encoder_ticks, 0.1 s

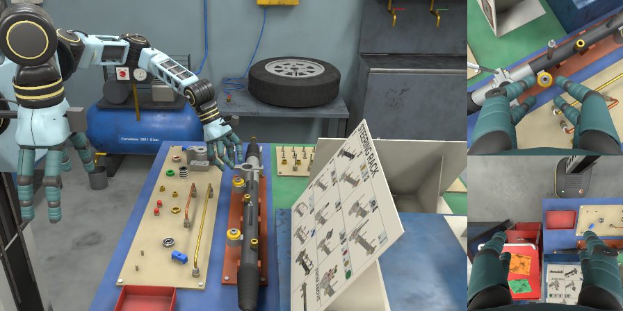R joints 29 121 -4 123 -52 97 116, 308 -361 411, 0 0 -100, 0 100 0, 112, tips 19 -66 131, 19 66 131, -19 66 131, -19 -66 131. L joints 61 67 -80 110 -115 50 -72, 516 236 125, 42 -25 -87, -49 -87 1, 28, tips 18 22 131, 19 -22 131, -19 -22 131, -19 22 131. Torso joints 865. Base. Camera 594 -893 757, -5 88 -47, 100 6 0
2383,3420,1997,3449,1454,3150,3369,112,19,-66,131,19,66,131,-19,66,131,-19,-66,131,2745,2809,1141,3304,740,2621,1233,28,18,22,131,19,-22,131,-19,-22,131,-19,22,131,865,0,0,2048

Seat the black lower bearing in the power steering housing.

2383,3420,1997,3449,1454,3150,3369,112,19,-66,131,19,66,131,-19,66,131,-19,-66,131,2748,2812,1144,3307,747,2627,1231,28,18,22,131,19,-22,131,-19,-22,131,-19,22,131,865,0,0,2048
